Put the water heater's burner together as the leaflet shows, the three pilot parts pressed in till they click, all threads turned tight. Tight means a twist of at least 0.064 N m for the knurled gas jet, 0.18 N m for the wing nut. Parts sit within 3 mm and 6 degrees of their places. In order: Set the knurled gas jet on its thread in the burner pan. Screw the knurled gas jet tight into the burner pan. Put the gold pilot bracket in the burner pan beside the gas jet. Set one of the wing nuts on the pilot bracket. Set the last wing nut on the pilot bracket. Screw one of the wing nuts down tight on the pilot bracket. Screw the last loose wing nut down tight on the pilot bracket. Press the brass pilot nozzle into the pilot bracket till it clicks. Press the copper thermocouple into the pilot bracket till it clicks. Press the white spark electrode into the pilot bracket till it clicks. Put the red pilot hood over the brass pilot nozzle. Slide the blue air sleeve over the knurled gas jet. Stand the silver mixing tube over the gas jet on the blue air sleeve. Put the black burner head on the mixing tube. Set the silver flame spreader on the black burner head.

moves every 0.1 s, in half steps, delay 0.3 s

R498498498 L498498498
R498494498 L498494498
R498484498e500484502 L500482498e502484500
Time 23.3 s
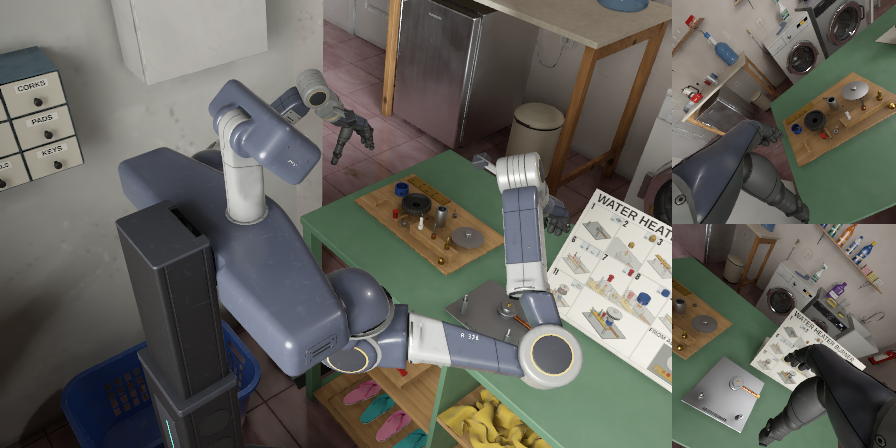C540 R600702482500600500578500563096t515488623i521606624m504606625r487607622l472604602e584690397 L517719582500600500422500437096t515512623i521394624m504394625r487393622l472396602e435716565

R500468498e500468500 L500468498e502468500
R499454496e500458502 L498454498e502456502
R497448496e501456504 L497448496e505454503
R498454498e501458504 L500452498e504456501
R498456498e501458504 L498456498e502456500
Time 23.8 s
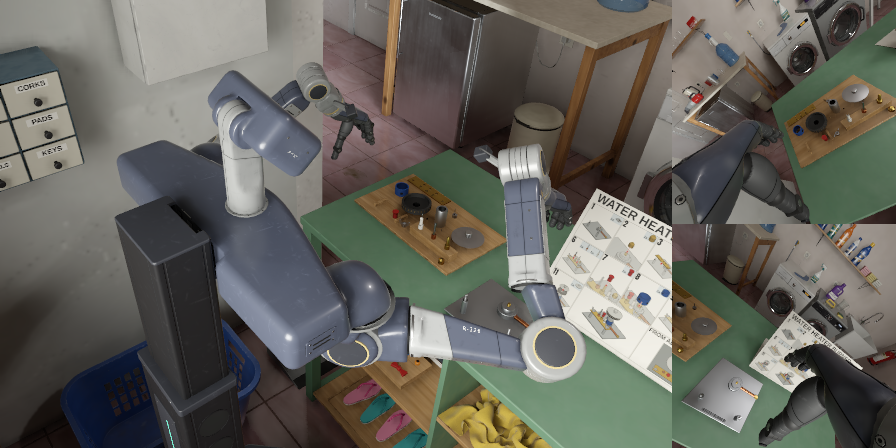C540 R601697482500600500578500563096t515488623i521606624m504606625r487607622l472604602e584686397 L517714582500600500422500437096t515512623i521394624m504394625r487393622l472396602e435712565

R498456498e500456502 L498456498e502456500
R498454498e500456502 L498454498e502456500
R500454498e500456502 L498456498e502456500
R500458498e500458500 L498460498e500458500
R498470498e500466498 L500468498e500466498
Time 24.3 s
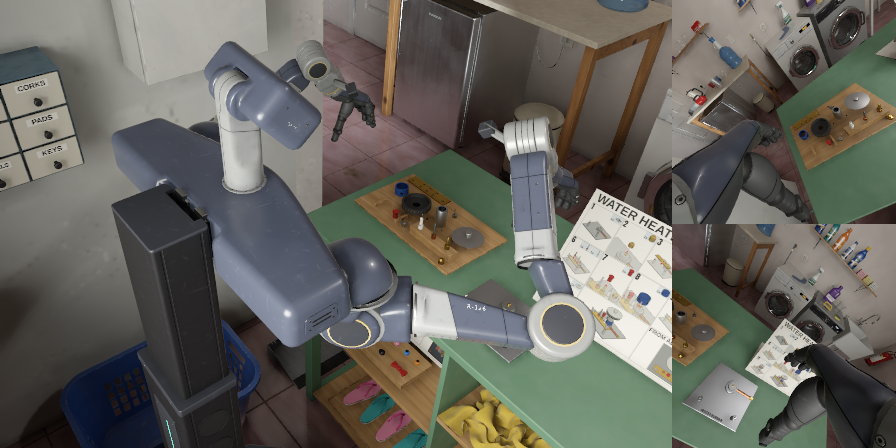C540 R600684482500600500578500563096t515488623i521606624m504606625r487607622l472604602e584674398 L517701582500600500422500437096t515512623i521394624m504394625r487393622l472396602e435700565

R498484498e500482500 L500482498e500480498
hold
hold
hold
hold
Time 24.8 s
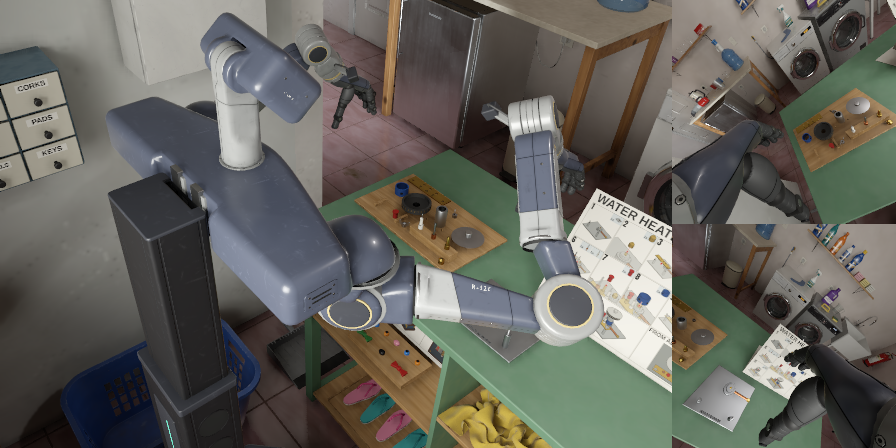C540 R600676482500600500578500563096t515488623i521606624m504606625r487607622l472604602e584665397 L516693582500600500422500437096t515512623i521394624m504394625r487393622l472396602e435690565

hold
B501500505
B502501518
B503502534
B505504547
B506505558
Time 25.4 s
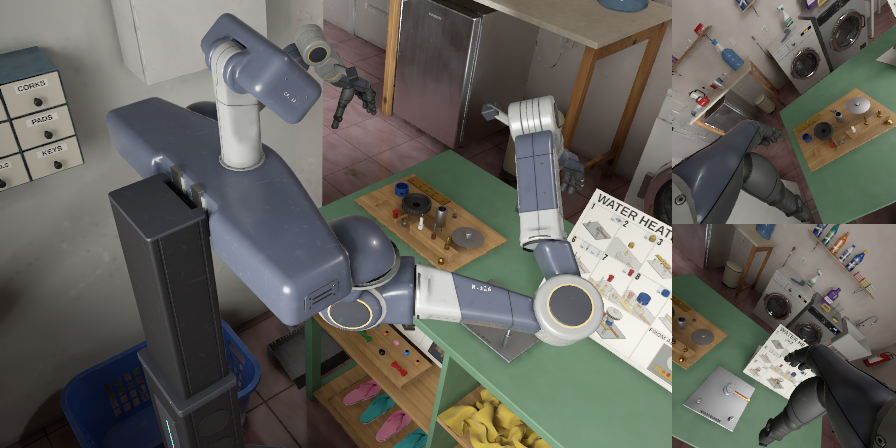C540 R600676483500600500577500563096t515488623i521606624m504606625r487607622l472604602e585664401 L515693583500600500423500437096t515512623i521394624m504394625r487393622l472396602e432690565

B507505566
B507505570
B507505569
B506504565
B505504557
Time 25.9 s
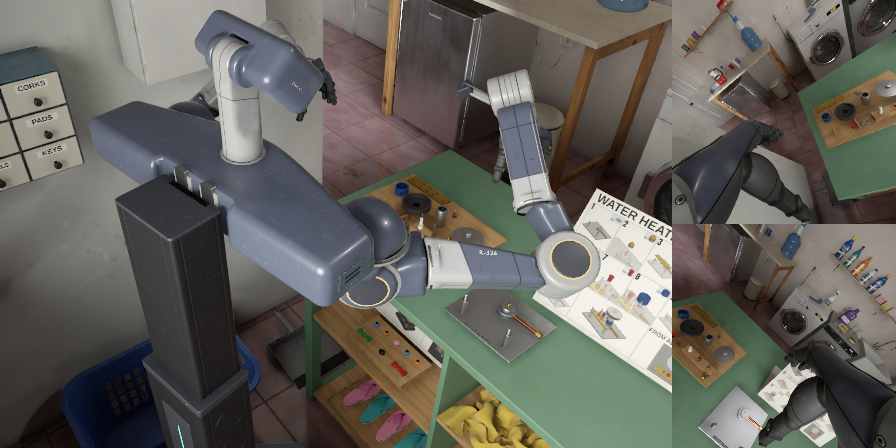C540 R589676515500600500563500578096t515488623i521606624m504606625r487607622l472604602e592664433 L485693595500600500437500422096t515512623i521394624m504394625r487393622l472396602e406690559

B504503545
B503502531
B502501516
hold
B500500501
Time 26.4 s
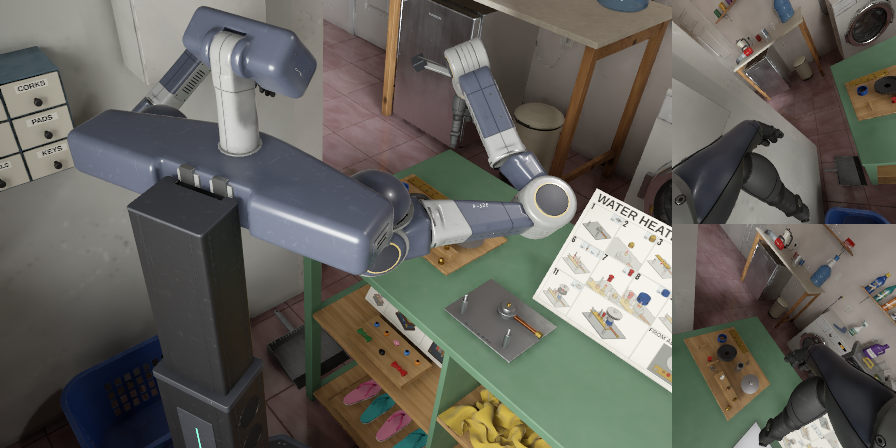C540 R572676542500600500546500589096t515488623i521606624m504606625r487607622l472604602e592664458 L454693600500600500454500411096t515512623i521394624m504394625r487393622l472396602e387690550

B500500503
B501500505
B501501507
B501501508
B501501510
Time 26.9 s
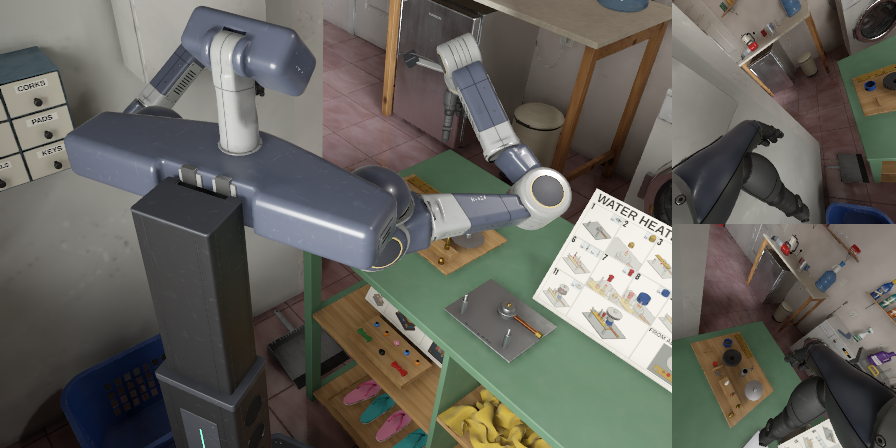C540 R569676546500600500543500590096t515488623i521606624m504606625r487607622l472604602e591664463 L450693600500600500457500410096t515512623i521394624m504394625r487393622l472396602e384690548

B501500511
B501500512
B501501514
B501501515
B502501515
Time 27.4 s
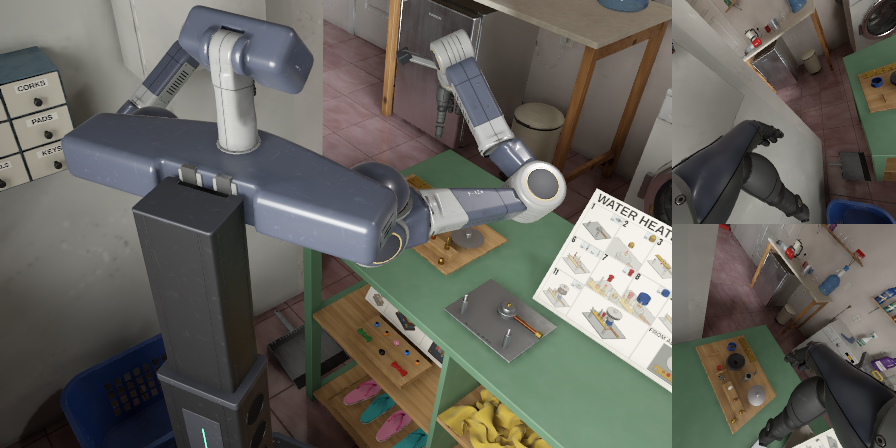C540 R565676551500600500539500592096t515488623i521606624m504606625r487607622l472604602e590664469 L444693600500600500461500408096t515512623i521394624m504394625r487393622l472396602e380690546

B502501516
B502502517
B502501517
B502501517
B502501518
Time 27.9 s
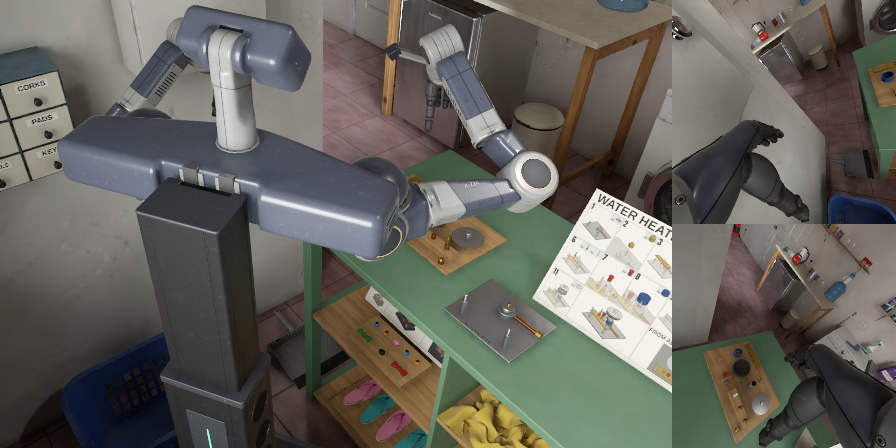C540 R559676558500600500534500594096t515488623i521606624m504606625r487607622l472604602e589664478 L435693600500600500466500406096t515512623i521394624m504394625r487393622l472396602e374690542

B502501518
B501501517
B501501516
B502501516
B502501515
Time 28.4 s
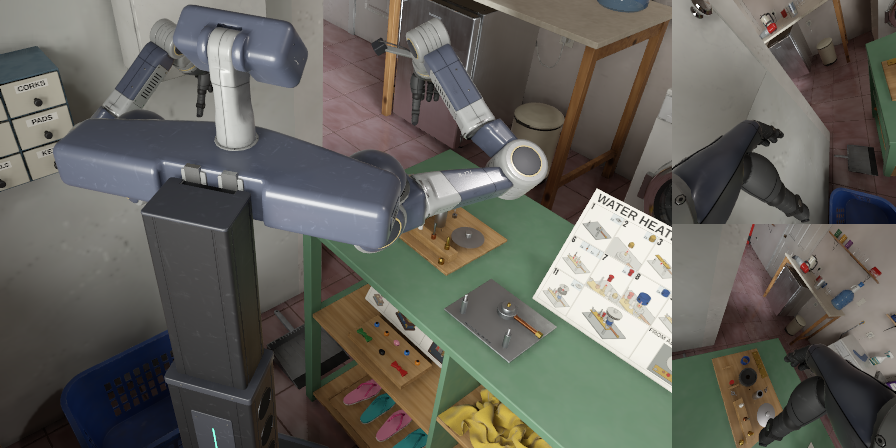C540 R551676565500600500527500596096t515488623i521606624m504606625r487607622l472604602e586664488 L425693599500600500473500404096t515512623i521394624m504394625r487393622l472396602e368690537

B501501514
B501501513
B501501512
B501501511
B501501510
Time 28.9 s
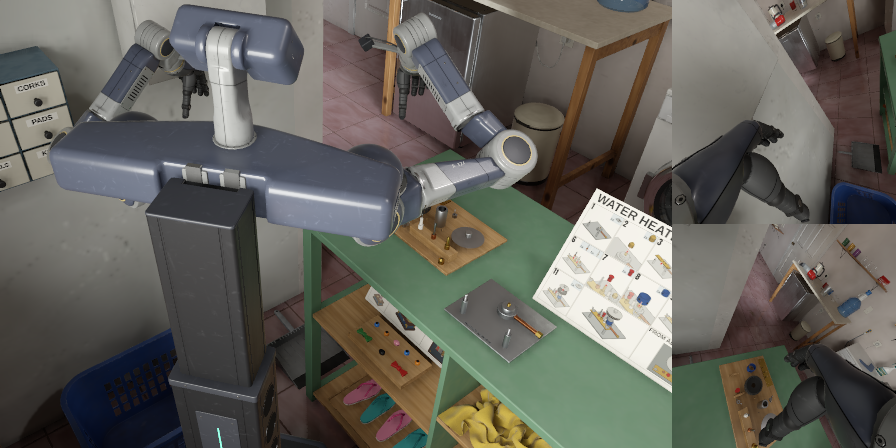C540 R544676571500600500522500598096t515488623i521606624m504606625r487607622l472604602e584664495 L416693597500600500478500402096t515512623i521394624m504394625r487393622l472396602e363690532

B501501508
B501500506
B501500504
B500500503
hold
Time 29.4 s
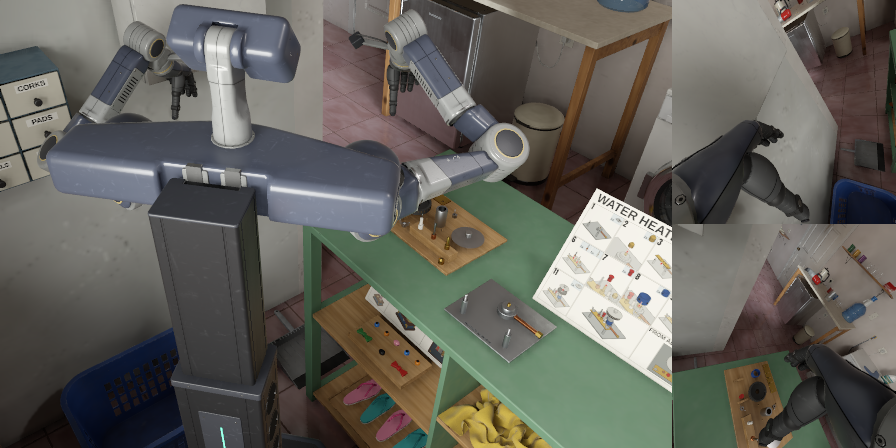C540 R539676575500600500518500598096t515488623i521606624m504606625r487607622l472604602e582664500 L410693596500600500482500402096t515512623i521394624m504394625r487393622l472396602e360690529

B500500501
B501500502
B501500504
B500500505
B500501506
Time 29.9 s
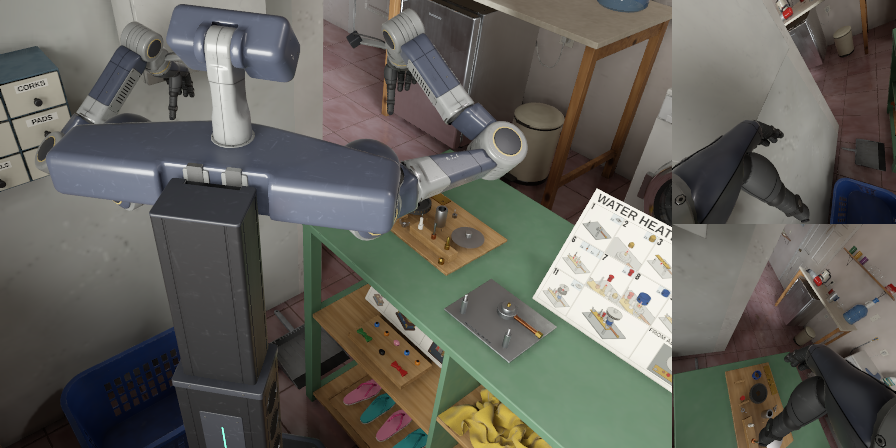C540 R538676575500600500517500598096t515488623i521606624m504606625r487607622l472604602e581664501 L409693595500600500483500402096t515512623i521394624m504394625r487393622l472396602e359690529

B501501507
B501501508
B501500508
B501500508
B501500508
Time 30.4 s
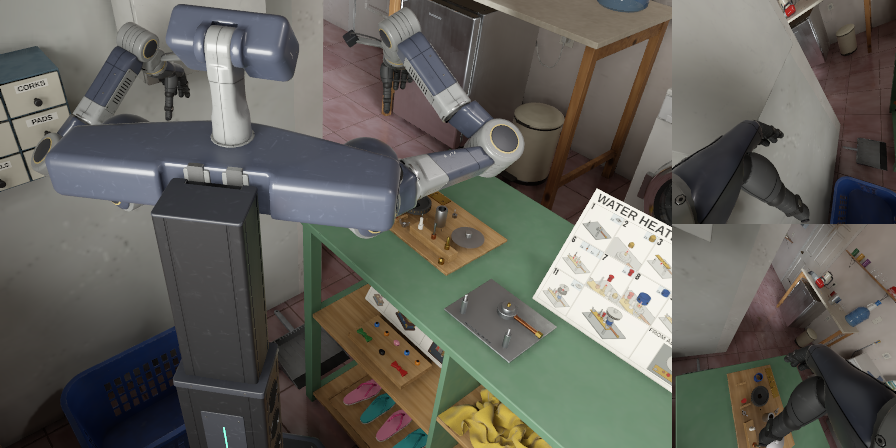C540 R535676577500600500515500599096t515488623i521606624m504606625r487607622l472604602e580664505 L406693595500600500485500401096t515512623i521394624m504394625r487393622l472396602e357690527

B501501507
B500501505
B500500503
B500500502
hold
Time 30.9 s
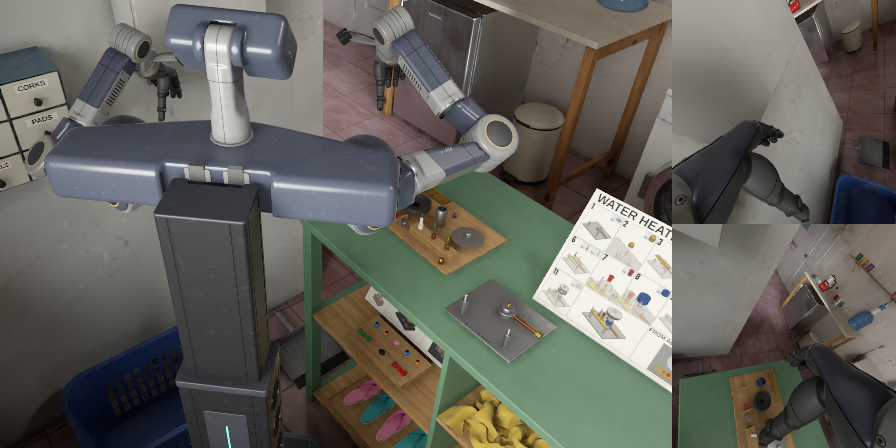C540 R532676580500600500512500599096t515488623i521606624m504606625r487607622l472604602e578664508 L402693594500600500488500401096t515512623i521394624m504394625r487393622l472396602e355690524

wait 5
Ll499499499
hold
hold
hold
Ll500498499
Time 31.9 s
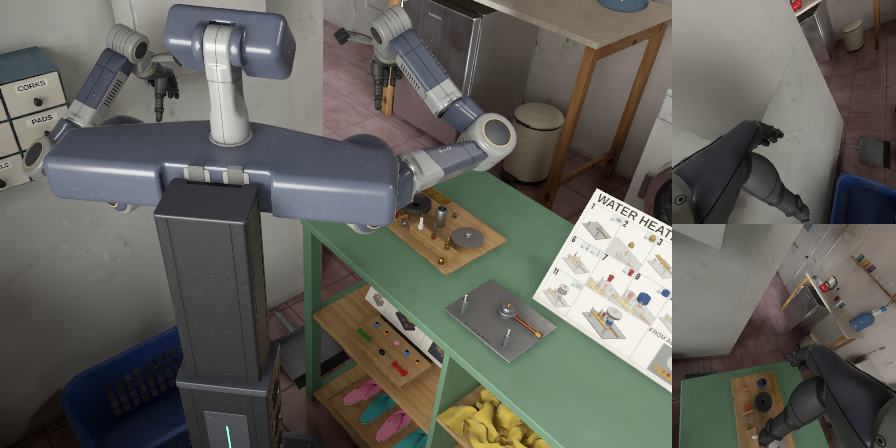C540 R531676581500600500512500599096t515488623i521606624m504606625r487607622l472604602e578664509 L401693593500600500488500401096t515512623i521394624m504394625r487393622l472398603e355690524

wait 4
Ll499499499
hold
hold
hold
B503496500
B508491500
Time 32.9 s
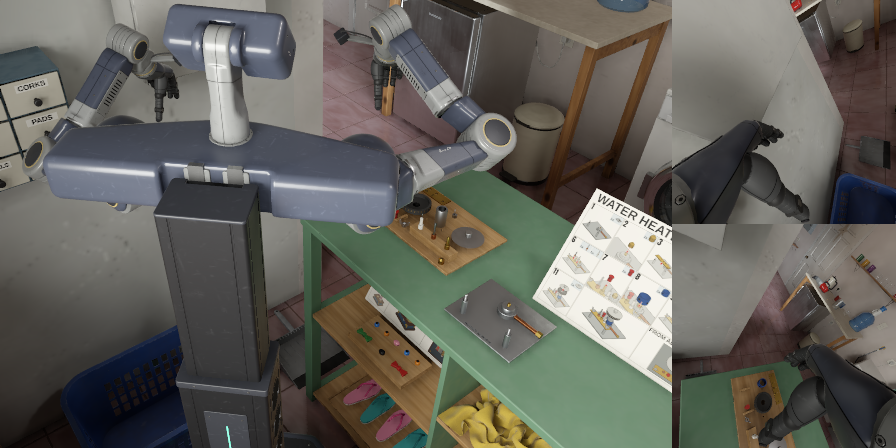C540 R531676581500600500512500599096t515488623i521606624m504606625r487607622l472604602e578664509 L401693593500600500488500401096t515512623i521394624m504394625r487393622l472398604e355690524

B510489500
hold
hold
hold
hold
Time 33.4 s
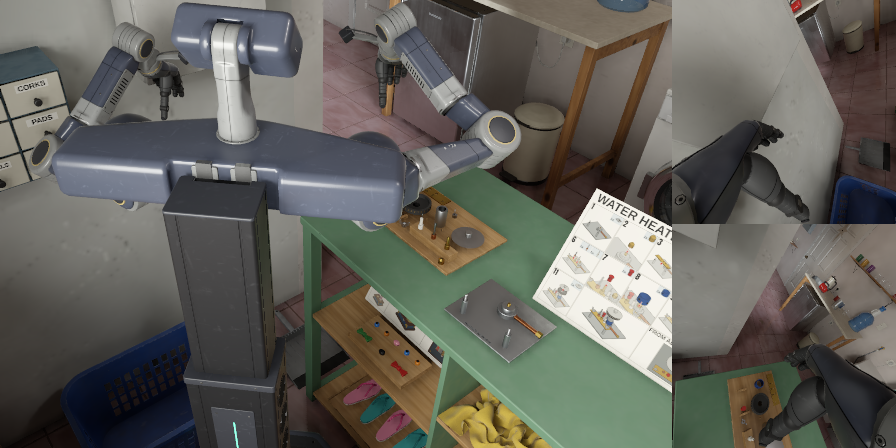C540 R536676584500600500512500599096t515488623i521606624m504606625r487607622l472604602e582664511 L405693597500600499488499401096t515512623i521394624m504394625r487393622l472398604e359690527

hold
hold
hold
hold
hold
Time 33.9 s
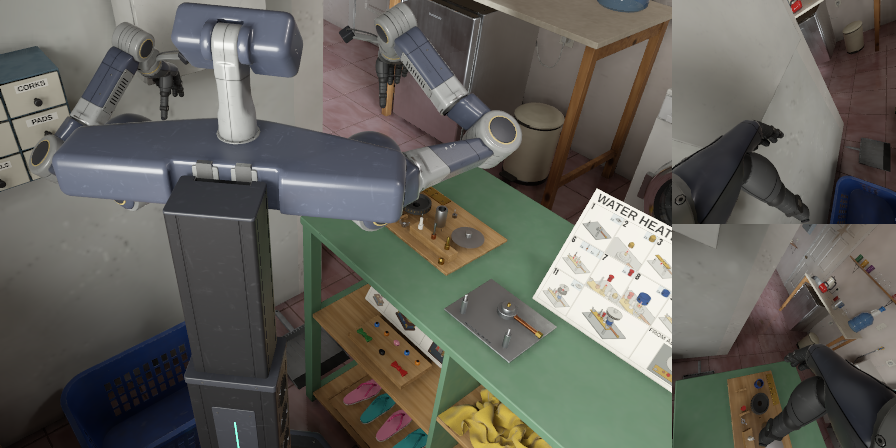C540 R534676583500600500512500599096t515488623i521606624m504606625r487607622l472604602e582664511 L404693596500600500488500401096t515512623i521394624m504394625r487393622l472398604e358690526

hold
hold
Ri499500500m500493500r500499500
Ri497500500m500467494r500480501l501492504 L502500500
Ri495500500m501444473r501448487l503463506
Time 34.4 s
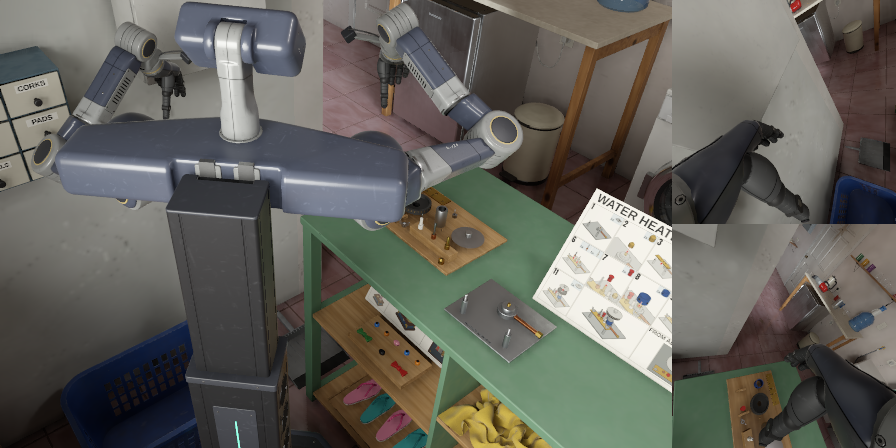C540 R534676583500600500512500599096t515488623i521606624m504606625r487607622l472604602e582664511 L404693596500600500488500401096t515512623i521394624m504394625r487393622l472398604e358690526

Ri495500500m502448456r502437457l507439486
Rm501471460r502457447l506445457
Rr502485460l505472453
Rm501497492r501498486l501496471
Rm501499494r500500498l500501491
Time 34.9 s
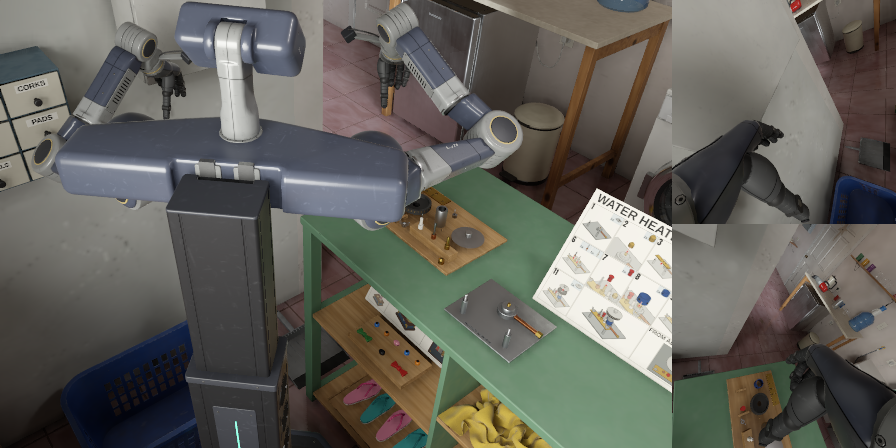C540 R534676583500600500512500599072t515488623i516605624m505545585r489541584l478543590e582664511 L404693596500600500488500401096t515512623i521394624m504394625r487393622l472398604e358690526

Rr500500498l500501497
R503500495t500505502i500490502r500500496l500500498
R511498484t500512501i500483498r500500497
R523500470t500511501i500484497
R539514455t500511499i500487489
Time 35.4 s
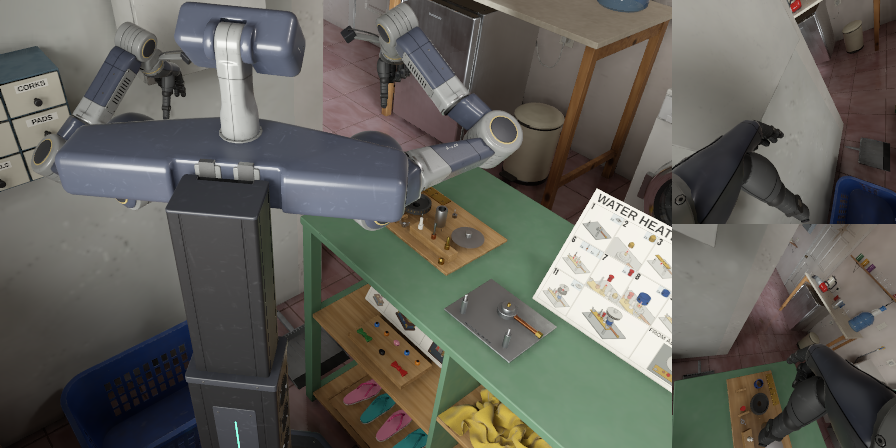C540 R535676583500600500512500599070t515488623i515603624m507543574r490540568l479539560e582665511 L404693596500600500488500401096t515512623i521394624m504394625r487393622l472398604e358690526

R552530445t500510494i501488484
R556548438t500512487i501489487
R558558435t500512484i501490493e527560416
R556566438t501510488i501490499e519562410
R553570440t501512493i501495500
